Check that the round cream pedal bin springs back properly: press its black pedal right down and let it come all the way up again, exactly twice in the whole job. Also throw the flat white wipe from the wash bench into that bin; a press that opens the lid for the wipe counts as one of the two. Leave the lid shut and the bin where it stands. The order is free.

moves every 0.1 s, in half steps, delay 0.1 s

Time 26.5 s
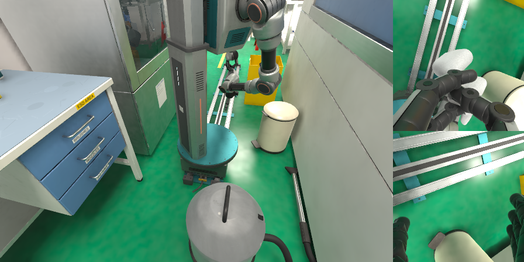C539 R558686569505591541542461582126t500425645i523574647m500574647r477574647e588603473 L562634599510597521599490499000t500498639i523513640m500487651r477511640e481585623

R500542500e500542500 L500540500e500542500
R500540500e501542498 L500540500e500542500
R500540500e501542498 L500540500e500542500
R501542498e500542500 L500542500e500542500
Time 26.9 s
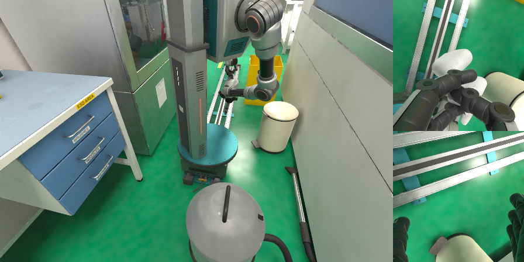C539 R558696569505591541542461582126t500425645i523574647m500574647r477574647e588613473 L562644599510597521599490499000t500498639i523513640m500487651r477511640e481595623

R500544500e500540500 L500542500e500542500
R500544500e499540502 L500544500e500542500
R500540500e500540500 L500542500e500540500
R500538500e501540498 L500538500e502540501
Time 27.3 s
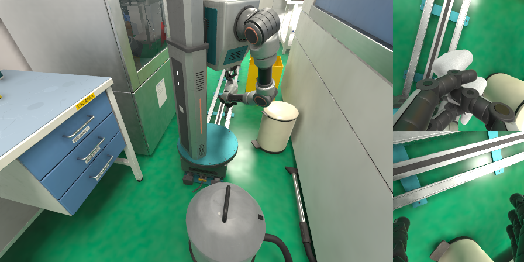C539 R558706569505591541542461582126t500425645i523574647m500574647r477574647e588622473 L562653599510597521599490499000t500498639i523513640m500487651r477511640e481604623

R500540500e500542500 L500540500e500540500
R500540500e500540500 L500540500e500540500
R500540500e500540500 L500540500e500540500
R500540500e500540500 L500538500e500540500
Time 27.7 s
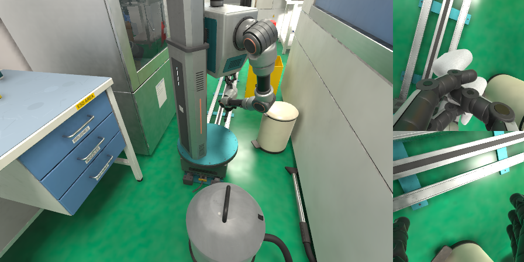C539 R558714569505591541542461582126t500425645i523574647m500574647r477574647e588631473 L562662599510597521599490499000t500498639i523513640m500487651r477511640e481613623

R500540500e500540500 L500540500e500540500
R500540500e500540500 L500542500e500540500
R500540500e500540500 L500540500e500540500
R500540500e500540500 L500538500e500540500
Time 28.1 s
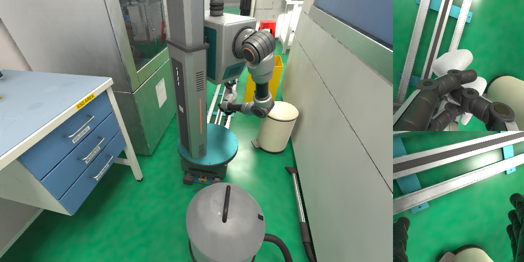C539 R558723569505591541542461582126t500425645i523574647m500574647r477574647e588640473 L562671599510597521599490499000t500498639i523513640m500487651r477511640e481622623

R500540500e500540500 L500540500e500540500
R500540500e500540500 L500542500e500540500
R500538500e500540500 L500538500e500540500
R500540500e500540500 L500538500e500540500
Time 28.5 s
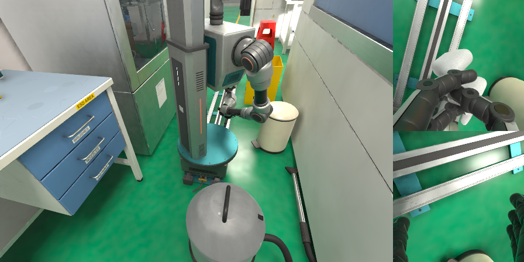C539 R558732569505591541542461582126t500425645i523574647m500574647r477574647e588649473 L562680599510597521599490499000t500498639i523513640m500487651r477511640e481631623

R500540500e500540500 L500540500e500540500
R500536500e503540499 L500538500e502540501
R500528500e505540498 L500528500e504538502
R500520500e505530498 L500520500e504530502
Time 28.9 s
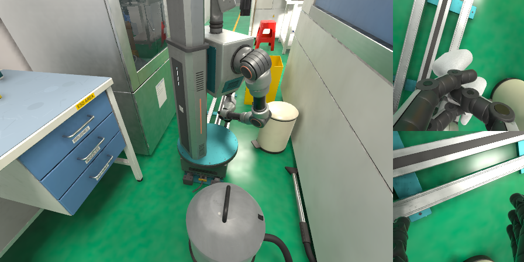C539 R558741569505591541542461582126t500425645i523574647m500574647r477574647e588658473 L562689599510597521599490499000t500498639i523513640m500487651r477511640e481640623

R500512500e503514499 L500512500e502514501
hold
hold
hold
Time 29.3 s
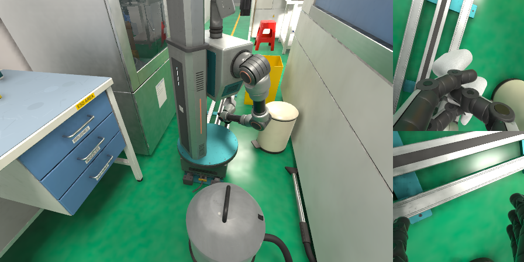C539 R558743569505591541542461582126t500425645i523574647m500574647r477574647e589662473 L562691599510597521599490499000t500498639i523513640m500487651r477511640e482644624

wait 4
L500500500
Rt500504502i500498501m500498501r500498501
Rt500525509i500488505m500488505r500488505
Rt500559510i500466510m500466510r500466510
Rt500587497i500444508m500444508r500444508
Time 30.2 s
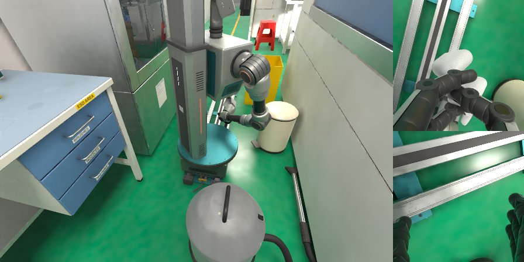C539 R558744569505591541542461582123t500430648i523571648m500571648r477571648e588662473 L562691599510597521599490499000t500498639i523513640m500487651r477511640e482644624

Rt500594476i500447503m500447503r500447503
Rt500568473i500466499m500466499r500466499
hold
Rt500519488i500498500m500494499r500498499
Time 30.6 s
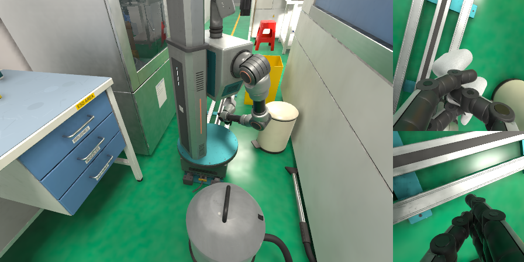C539 R558744569505591541542461582000t500515646i523514656m500526658r477514656e588662473 L562691599510597521599490499000t500498639i523513640m500487651r477511640e482644624

Rt500508493i500495494m500478492r500495494
Rt500495498i500495479m500477477r500496480
Rt500482502i500497461m500480460r500497462
Rt500479502i500506461m500483456r500506462
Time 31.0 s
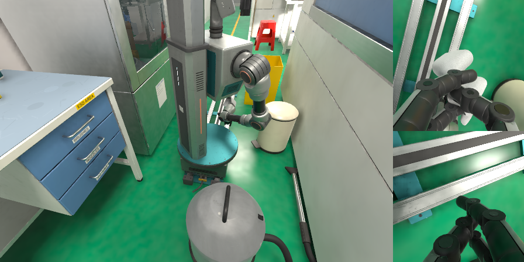C539 R558744569505591541542461582000t500518644i523503648m500526653r477504647e588662473 L562691599510597521599490499000t500498639i523513640m500487651r477511640e482644624

Rt500481503i500510476m500486465r500509478
Rt500493499
Rt500496500i500504497m500502495r500504497
Rr500502497
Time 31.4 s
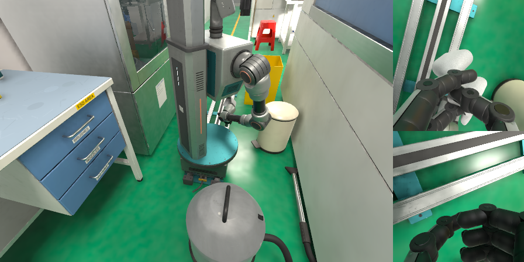C539 R558744569505591541542461582000t500501644i523509610m500512611r477509612e588662473 L562691599510597521599490499000t500498639i523513640m500487651r477511640e482644624

R507500495499498497500t500499501m500500499r500501497 L505496496
R523500483497492494500m500499499 L515490488496502498500e519492510
R542502468494486490500 L527482478494504495500e534484522
R558504454491480486500 L538472470492506494500e547484522
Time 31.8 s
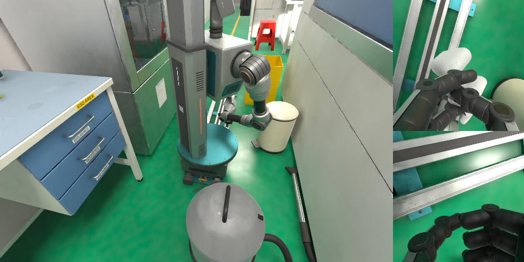C539 R560744567506591540539461583000t500499644i523511608m500513609r477511608e590661472 L564690598511597520599489498000t500498639i523513640m500487651r477511640e484643625

R566504447491476484500t500501501m500499499 L546466463489508494500e552494509
R575504444489474483500 L551462459488508493500e556494505
R575506443489474483500 L553462455489508492500e559492504
R574504442490474481500t500501500 L555462456489508492500e556498496
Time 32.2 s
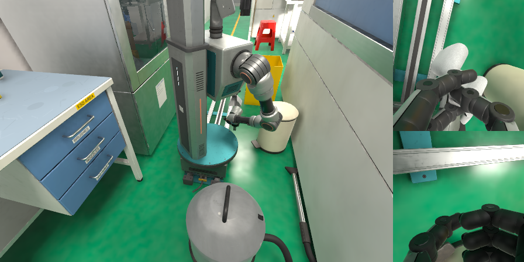C539 R575744556511593535519463591000t500499645i523511608m500512608r477511608e603657466 L573683590516598512599484494000t500498639i523513640m500487651r477511640e495641627

R574504442490474481500 L554462458489508492500
R574504442490474481500 L554462458489508492500
R573504443489474483500e549468472 L551464459489508492500
R569504446489476483500e546466477 L545468462490506493500
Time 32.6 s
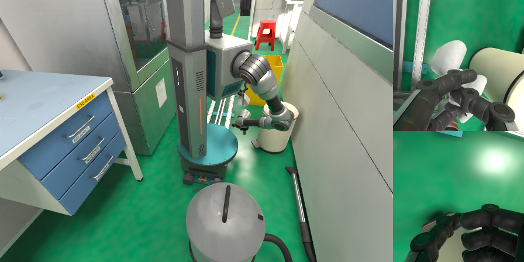C539 R591745543518593531495469595000t500500645i523511608m500511608r477511608e615651458 L586675580523597503597478490000t500498639i523513640m500487651r477511640e507641625

R559504452490480485500 L536474469492506494500
R543504466494484490500 L528480476493504496500
R526502480497490494500 L518488487496502498500
L507496495
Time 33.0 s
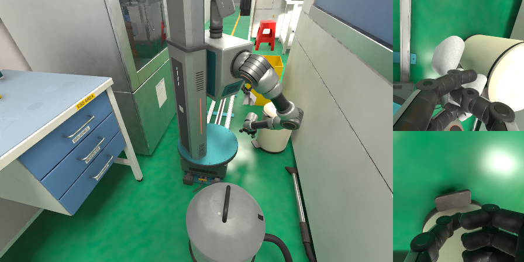C539 R604746532523593528477477595000t500500645i523511608m500511608r477511608e623645453 L594669573527596496595473487000t500498639i523513640m500487651r477511640e516642622

hold
L500500500498500499500
hold
hold
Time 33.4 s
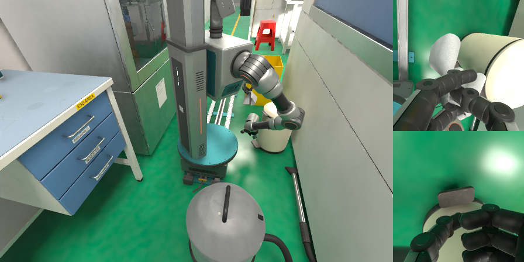C539 R606746531524593528475478594000t500500645i523511608m500511608r477511608e623645452 L595668572527596495595472487000t500498639i523513640m500487651r477511640e517642622

hold
hold
hold
hold
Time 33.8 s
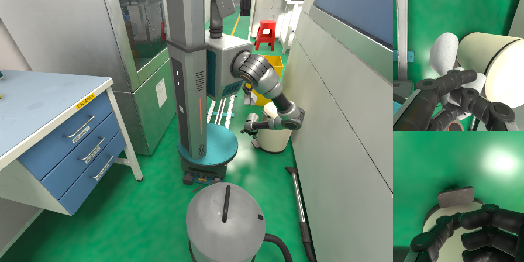C539 R605746531524593528476478594000t500500645i523511608m500511608r477511608e623645452 L595668572527596495595472487000t500498639i523513640m500487651r477511640e516642622

hold
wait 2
R511520508500498500500
R523540517500496500500
R531554523502496501500
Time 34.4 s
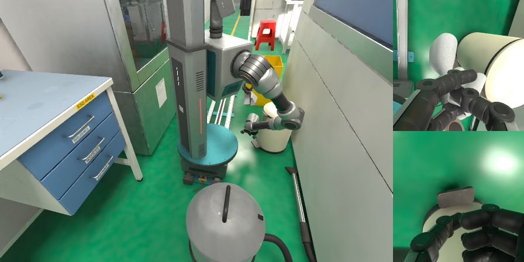C539 R606748532524593528475478594000t500500645i523511608m500511608r477511608e623645453 L595668572527596495595472487000t500498639i523513640m500487651r477511640e516642622

R535562528503496499500e475518539
R532562526503496499500
R527556521502496501500
R519544510
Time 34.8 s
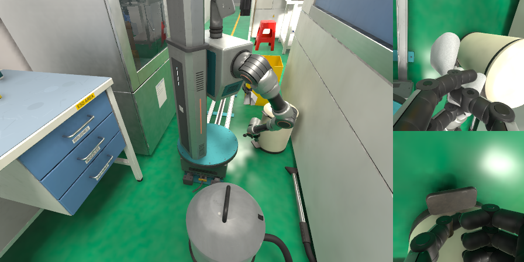C539 R613761538523593530472477593000t500500645i523511608m500511608r477511608e617649461 L595668572527596495595472487000t500498639i523513640m500487651r477511640e516642622

R510536503
R506528501
R503520499
R500518500
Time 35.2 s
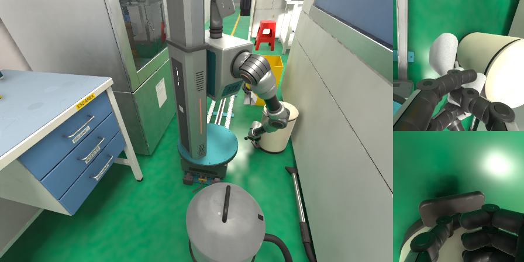C539 R617770539522593530471477593000t500500645i523511608m500511608r477511608e611653465 L595668572527596495595472487000t500498639i523513640m500487651r477511640e516642622

R500520500
R500524500t500497502
R497526501
R496528500t500493504
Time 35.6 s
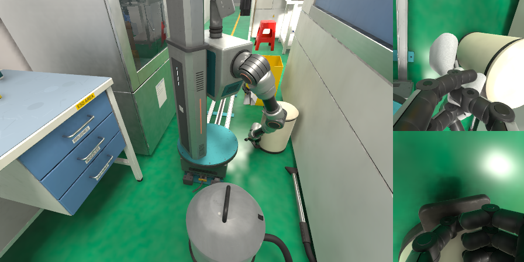C539 R617772539523592530471477593000t500507640i523511608m500511608r477511608e608655466 L595668572527596495595472487000t500498639i523513640m500487651r477511640e516642622

R495528502t500490506
R495526502t500489507
R495526502t500487508 L500500500
R495524502t500486509
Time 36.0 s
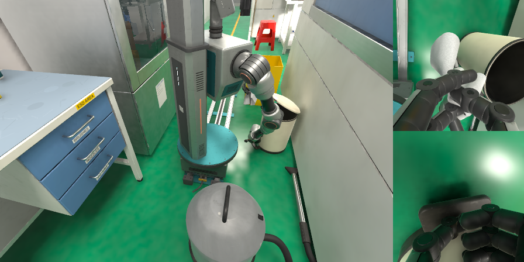C539 R617776539523592530471476593000t500508639i523511608m500511608r477511608e604656468 L595668572527596495595472487000t500498639i523513640m500487651r477511640e516642622

R496522500498500499500t500485509
R496518500t500484509
Rt500484508
Rt500483509
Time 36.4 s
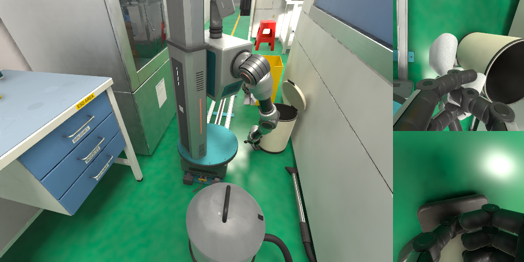C539 R617779540523592531471477593000t500506642i523511608m500511608r477511608e600658470 L595668572527596495595472487000t500498639i523513640m500487651r477511640e516642622

Rt500482509
Rt500481509
Rt500480509
Rt500479509
Rt500478509 L509502496
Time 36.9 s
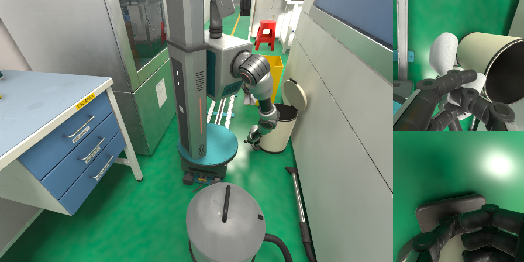C539 R617778540523592531471476593000t500504643i523511608m500511608r477511608e600658470 L595668572527596495595472487000t500498639i523513640m500487651r477511640e516642622

L529500488e532488499
Rt500477509 L551500477e557480494
Rt500477509 L573500464
Rt500476509 L588500458
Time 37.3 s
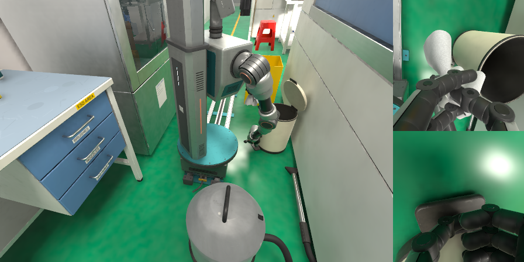C539 R617778540523592531471476593000t500503643i523511608m500511608r477511608e600658470 L603668568527596495595472487000t500498639i523513640m500487651r477511640e523640621

Rt500476509 L593500456r500501500
Rt500475510 L594500455
L594500455
Rt500474510 L591506455m500528487
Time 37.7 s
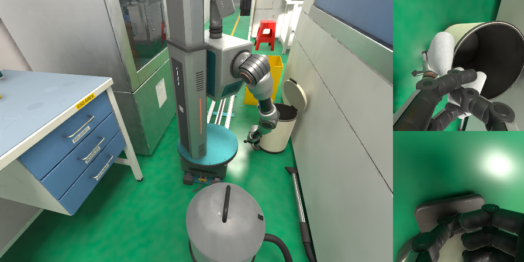C539 R617778541523592531471476593000t500502644i523511608m500511608r477511608e600658470 L623668558527596495595473487000t500498639i523513640m500487651r477512640e541637610

L587518460
Rt500474509 L579532467
L561544478e528500451
Rt500474509 L543554487t500486491
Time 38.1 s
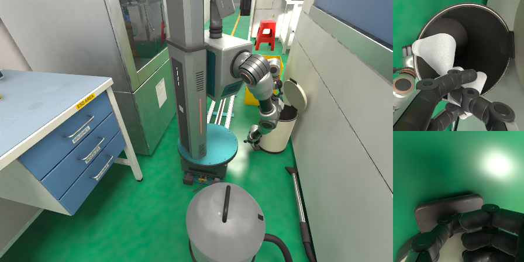C539 R616778541523592531471476593000t500502644i523511608m500511608r477511608e600658470 L641673550526596495595473487000t500498640i523513640m500487651r477512640e556633598

L529562493
L520564497
L512556502
Rt500473509 L507540504t500489494i500497501m500525489r500497501
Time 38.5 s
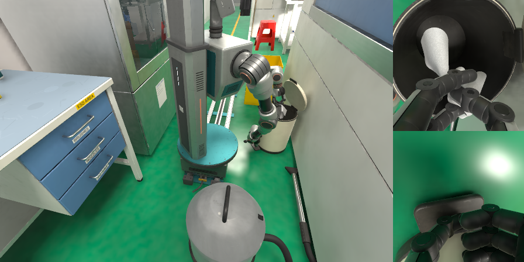C539 R616778541523592531471476593000t500502644i523511608m500511608r477511608e600658470 L647685549527596495595473487000t500498640i523513640m500487651r477512640e558635591

L504522502t500512504i500476508m500503497r500476508
Lt500545508i500449510m500475499r500450509
Lt500560505i500439504m500458496r500438504
Lt500551501i500456500m500460497
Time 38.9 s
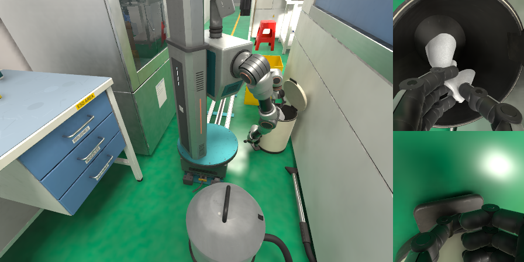C539 R616778541523592531471476593000t500501644i523511608m500511608r477511608e600658470 L648689549527596495595472487026t500520646i523480650m500476650r477479650e557636590

Lt500530497m500475496
Li500487498m500489498r500489498
Lt500505499r500495499
hold
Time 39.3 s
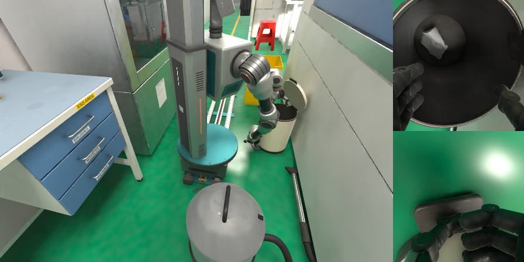C539 R616778541523592531471476593000t500501644i523511608m500511608r477511608e600658470 L648689549528596495595472487098t500558645i523445648m500443647r477444647e557636590

Li500498499
hold
hold
Rt500473508
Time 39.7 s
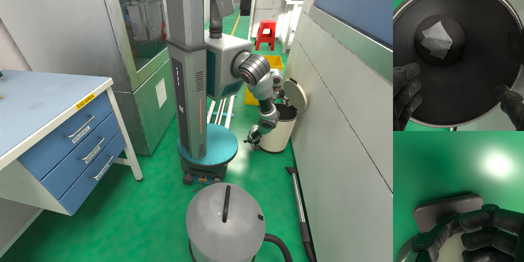C539 R616778541523592531471476593000t500501644i523511608m500511608r477511608e600658470 L648689549528596495595472487099t500559645i523442647m500442647r477443647e557636590

hold
hold
Rt500474509
Rt500475509
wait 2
Rt500476509
hold
R501514489
L500504500
Rt500477509
hold
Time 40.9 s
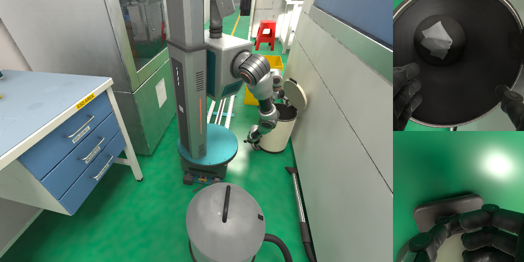C539 R616778541523592531471476593000t500500643i523511608m500511608r477511608e600658471 L648689549527596495595472487099t500559645i523442647m500442647r477443647e557636590

hold
L496478500
L486452501
Rt500478510 L469434508
L450430517e479500541
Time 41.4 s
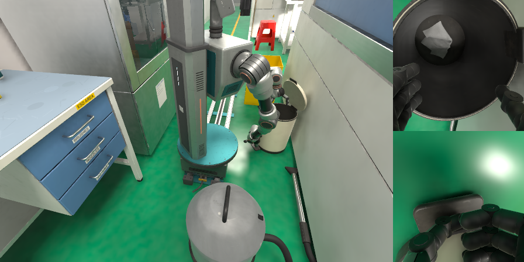C539 R616778541523592531471476593000t500500643i523511608m500511608r477511608e600658471 L646684549528596495595472487099t500559645i523442647m500442647r477442647e557635592

L432442525e463510548
Rt500476509 L418462536
L409480545
L405492547
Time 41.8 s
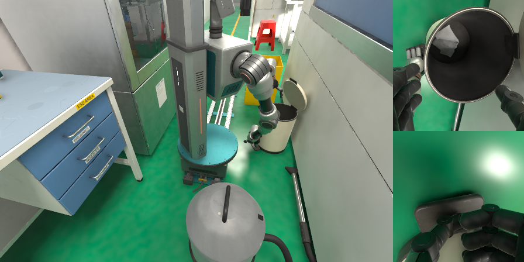C539 R616778541523592531471476593000t500501644i523511608m500511608r477511608e600658470 L632671554528596495595471487099t500559645i523442647m500442647r477442647e549637603

L405496547
L407496548
L410498547e418506547
R502514492 L416498544e421504542
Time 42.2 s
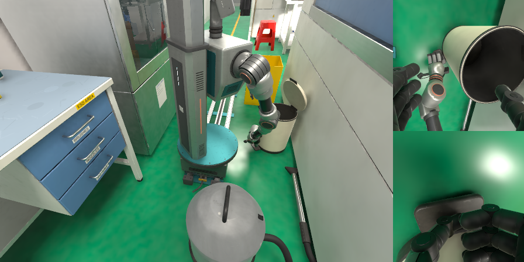C539 R617778540523592531471476593000t500501644i523511608m500511608r477511608e600658470 L611669564528596495595471487099t500559645i523442647m500442647r477442647e532639617

R501506494 L434498535
R502496496 L456500524
R505492496498500499500t500477508 L477500510
R505488496t500480506e520490497 L494500503
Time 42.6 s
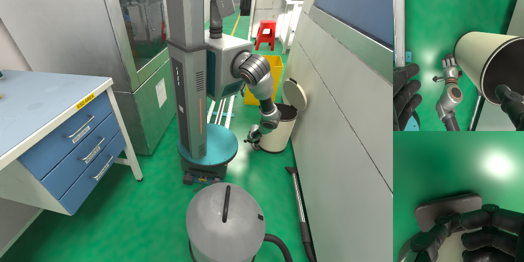C539 R616777541523592531471476593000t500496647i523511608m500511608r477511608e602657469 L596668572528596495595471487099t500559645i523442647m500442647r477442647e518639624

R502488496t500486504e522488498
R501488498t500493502
R501488498t500499500
R500490500t500496500
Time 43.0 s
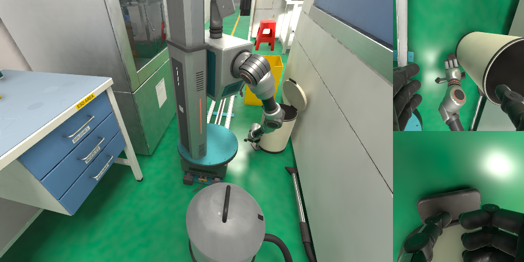C539 R617774540523592530471477593013t500480652i523511608m500511608r477511608e607655468 L595668572527596495595472487099t500559645i523442647m500442647r477442647e517639625

R500492500t500505498
R500494500t500508498
Rt500510497
R500498500t500510497
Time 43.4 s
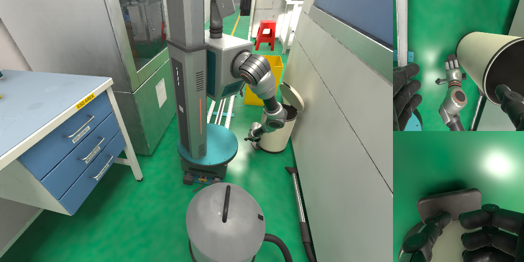C539 R617771540523593530471477593010t500483651i523511608m500511608r477511608e609654467 L595668572527596495595472487099t500559645i523442647m500442647r477442647e517639625

R500496500t500509497
R502496501t500508497
R502494501t500505498
R500492500t500506497
